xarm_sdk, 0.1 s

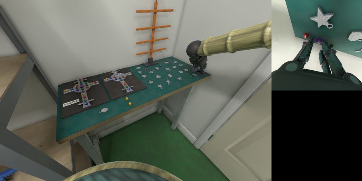R 920 -6 32, 69 -28 -67, 39 92 1, 28. Camera 123 44 369, 66 39 -64, 51 -86 0
arm.set_servo_cartesian([919.7, -6.3, 31.7, 179.5, 48.0, 156.9])
arm.set_gripper_position(210)

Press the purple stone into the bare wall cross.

arm.set_servo_cartesian([919.3, -6.2, 34.9, 179.3, 48.1, 156.8])
